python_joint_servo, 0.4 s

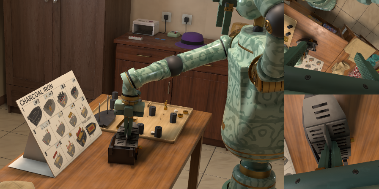R joints 75 -2 -74 63 99 -112 11, 523 41 886, 1 3 -100, -100 6 -1, 3. L joints -5 131 74 110 -88 146 -172, 242 227 1352, 5 0 -100, -1 100 0, 110. Torso joints 324. Base. Camera 499 1715 1635, -1 -94 -33, -100 -1 6
right.servo_j([1.302, -0.032, -1.287, 1.096, 1.723, -1.953, 0.184])
right.gripper.move(0.003)
left.servo_j([-0.081, 2.288, 1.286, 1.915, -1.528, 2.551, -3.001])
left.gripper.move(0.110)
torso.move(0.324)
base.move(0.000, 0.000, 0.000)

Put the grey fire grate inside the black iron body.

right.servo_j([1.286, 0.012, -1.264, 1.162, 1.700, -1.909, 0.171])
right.gripper.move(0.000)
left.servo_j([-0.079, 2.289, 1.288, 1.915, -1.527, 2.551, -3.000])
